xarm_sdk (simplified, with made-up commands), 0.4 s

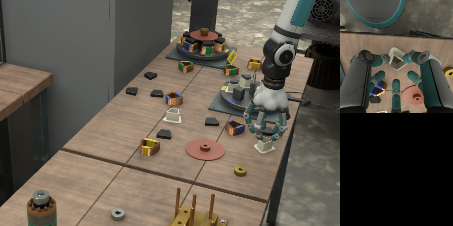R 354 224 919, 0 0 -100, 78 63 0, 51, tips 0 -34 146, 33 -11 146, 20 27 146, -20 27 146, -32 -11 147. Base. Camera 219 1644 1707, 26 -84 -47, -94 -32 6
arm.set_servo_cartesian([353.6, 223.7, 918.6, 179.9, 0.2, 128.8])
arm.set_gripper_position(275)
arm.move_thumb(0.0, -33.7, 146.5)
arm.move_index(32.5, -10.8, 146.4)
arm.move_middle(19.6, 27.1, 146.2)
arm.move_ring(-20.0, 27.0, 146.5)
arm.move_little(-32.2, -10.6, 146.8)
base.move(0.0, 0.0, 0.0)

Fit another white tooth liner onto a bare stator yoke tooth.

arm.set_servo_cartesian([354.0, 223.9, 908.5, 179.8, 0.1, 128.7])
arm.set_gripper_position(276)
arm.move_thumb(0.0, -33.8, 146.5)
arm.move_index(33.3, -11.2, 146.4)
arm.move_middle(19.3, 26.9, 146.2)
arm.move_ring(-20.1, 27.2, 146.4)
arm.move_little(-32.8, -10.7, 146.8)
